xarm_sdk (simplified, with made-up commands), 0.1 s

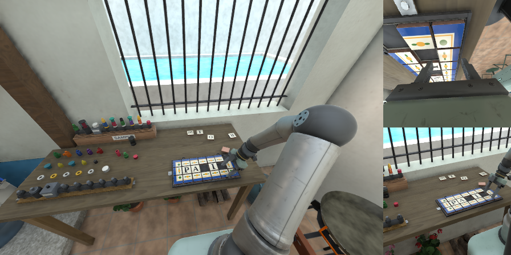R 411 -123 47, -2 53 -85, -100 -4 0, 66. Camera 17 137 703, 77 -11 -63, -14 -99 0
arm.set_servo_cartesian([410.7, -122.9, 47.5, 179.7, 31.7, -88.0])
arm.set_gripper_position(510)

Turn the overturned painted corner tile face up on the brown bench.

arm.set_servo_cartesian([429.6, -131.7, 51.5, 179.1, 23.0, -80.4])
